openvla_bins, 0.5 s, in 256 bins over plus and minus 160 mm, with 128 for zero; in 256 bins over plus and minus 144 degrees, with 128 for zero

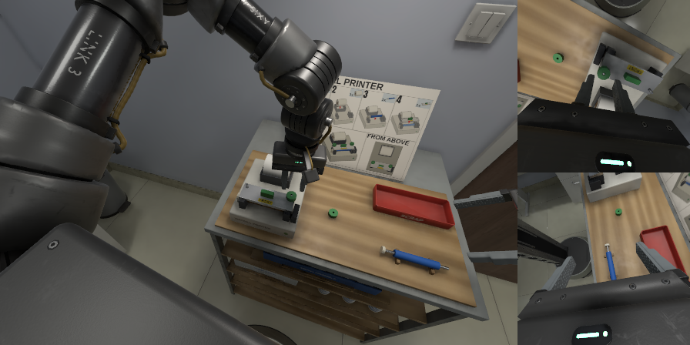R 413 110 440, -67 29 68, 33 -71 63, 110. L 87 31 562, 0 66 75, -99 -11 9, 34. Base. Camera 606, 0 -66 -75

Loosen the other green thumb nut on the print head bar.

128 128 128 128 128 128 255 128 149 150 128 129 129 79 128 128 128
